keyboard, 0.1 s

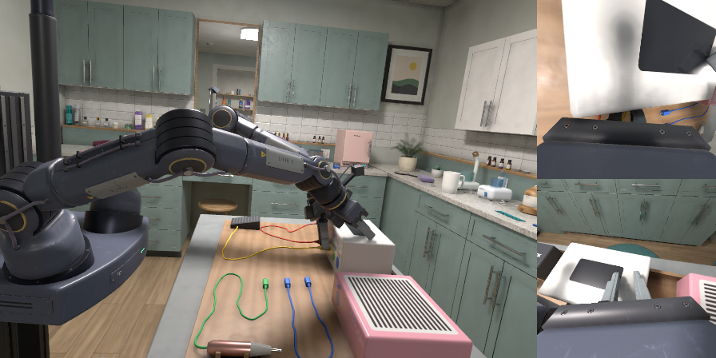R 266 271 803, 71 66 26, 35 0 -94, 24. L 186 349 890, 15 91 -40, 3 -41 -91, 12. Base. Camera 1249, 1 19 98, 100 -8 0

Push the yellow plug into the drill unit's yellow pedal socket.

R> d1 f1 L> a3 x12 B 1 0 0.0
